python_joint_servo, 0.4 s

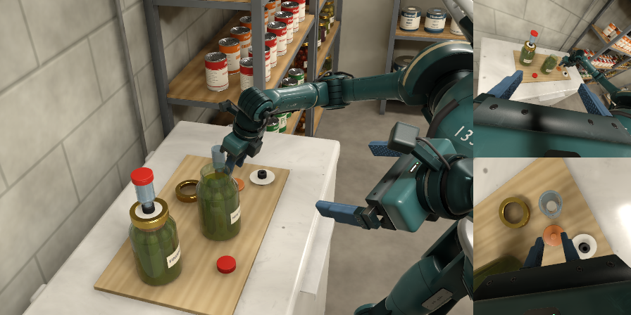R joints 54 46 -50 105 -132 104 78, 509 -282 79, 28 -20 -94, -60 -80 0, 34. L joints 47 63 13 135 -71 83 31, 332 206 401, 55 -71 -43, -68 -68 27, 110. Torso joints 392. Base. Camera 465 723 797, 3 -82 -57, -100 0 -5
right.servo_j([0.937, 0.794, -0.869, 1.831, -2.304, 1.814, 1.367])
right.gripper.move(0.034)
left.servo_j([0.823, 1.095, 0.219, 2.350, -1.233, 1.454, 0.539])
left.gripper.move(0.110)
torso.move(0.392)
base.move(0.000, 0.000, 0.000)

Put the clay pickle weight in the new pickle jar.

right.servo_j([0.914, 0.795, -0.878, 1.820, -2.322, 1.783, 1.366])
left.servo_j([0.823, 1.094, 0.218, 2.350, -1.234, 1.454, 0.539])
